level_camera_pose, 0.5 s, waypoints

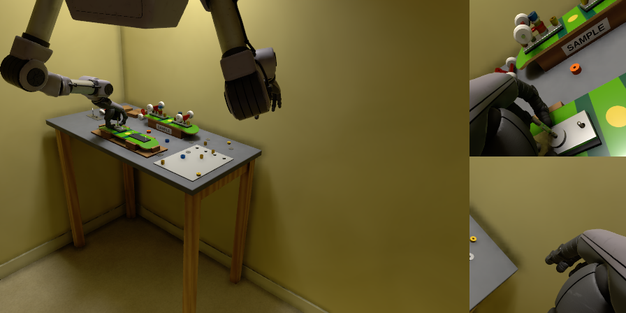R 127 343 1128, 0 100 0, 34 0 94, 96, tips 15 -12 123, 26 105 124, 5 106 125, -16 106 122, -40 102 103. L -477 524 1321, 0 100 0, -43 0 -90, 15, tips 16 -25 108, 23 -66 111, 5 -45 63, -12 -43 56, -28 -41 51. Base. Camera 1348, 4 43 90, 100 -8 0
R532586532500600500534500594096t500500500i500500500m500500500r500500500l500500500 L381631580500600500457500410015t500500500i500500500m500500500r500500500l500500500 B500500500

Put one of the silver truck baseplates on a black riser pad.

L381632580500600500457500410000t501493498i499507497
